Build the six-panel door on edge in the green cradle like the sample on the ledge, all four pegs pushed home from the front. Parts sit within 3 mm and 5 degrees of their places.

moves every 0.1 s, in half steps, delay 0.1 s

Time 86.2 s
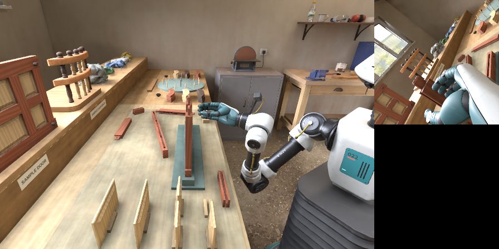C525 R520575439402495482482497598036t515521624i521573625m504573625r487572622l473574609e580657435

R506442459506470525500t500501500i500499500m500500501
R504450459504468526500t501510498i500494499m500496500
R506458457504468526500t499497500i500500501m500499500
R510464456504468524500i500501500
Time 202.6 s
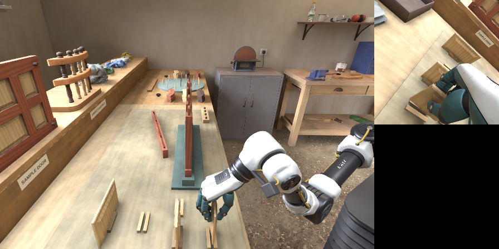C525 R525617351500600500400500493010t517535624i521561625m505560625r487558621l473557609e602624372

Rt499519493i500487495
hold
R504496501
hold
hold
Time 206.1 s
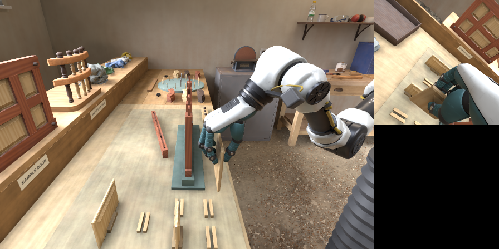C525 R525570351500600500400500493010t515535624i522560625m505560625r488558621l473557609e609569377

R506492499500500500500
hold
B502497502
Rt500520492 B504492504
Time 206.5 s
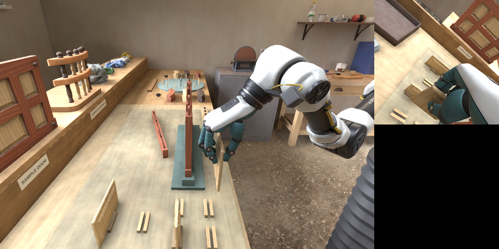C525 R525569351500600500400500493010t515535624i522560625m505560625r488558621l473557609e609568377

B504491504
R497498505
hold
hold
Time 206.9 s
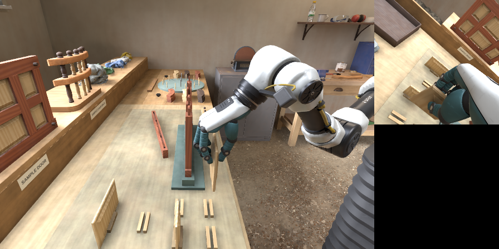C525 R522570352500600500400500493010t515535624i522560625m505560625r488558621l473557609e606568378

hold
hold
hold
hold
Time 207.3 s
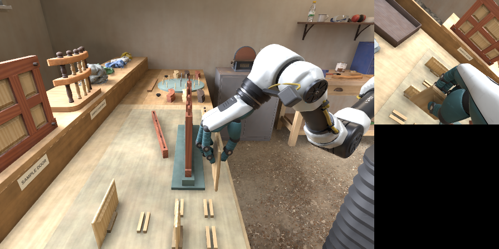C525 R524569351500600500400500493010t515535624i522560625m505560625r488558621l473557609e606568377

hold
hold
hold
R496480525
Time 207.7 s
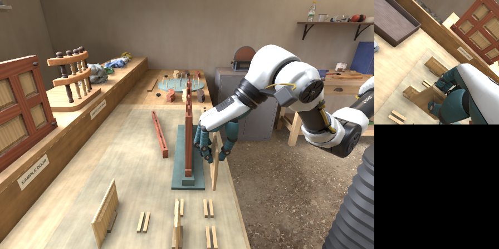C525 R523569351500600500400500493010t515535624i522560625m505560625r488558621l473557609e606568378

R484466553500500498500
R476450580
R475446589497500496500
R477440592495500497500
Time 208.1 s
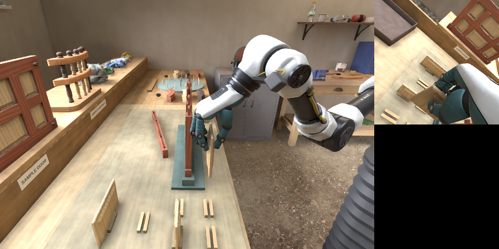C525 R520564360501600500400501493010t515535624i522560625m505560625r488558621l473557609e602565383

R481440592495502497500
R488440593495502495500
R494440594495502493500
R498442597495502493500t501519493r501496498
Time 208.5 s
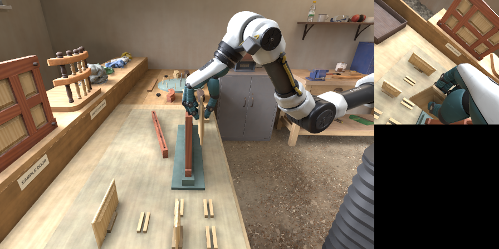C525 R515551382505600496400505493010t515535624i522560625m505560625r488558621l473557609e593555398

R501448599499502494500
R499452601503500495500
R495460600506498499500
R488468599509494505500
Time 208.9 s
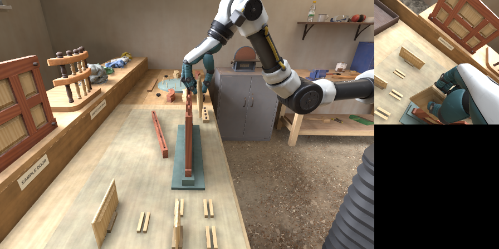C525 R514543400509599495401509494010t516535624i522560625m505560625r489557621l473557609e590548406

R483478602508492511500t500519493m499495498r500498499
R478494596506490513500
R478508586504492514500
R488522554503494508500
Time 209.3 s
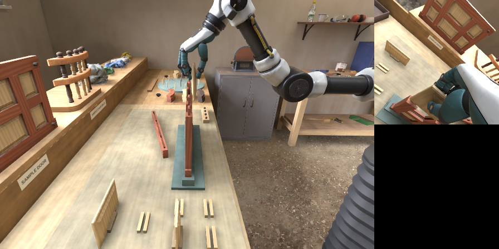C525 R509539421504600500401504489010t516535624i522560625m503560625r489558621l473557609e588544418

R498528525
R502518502500498502500
R504504497
hold
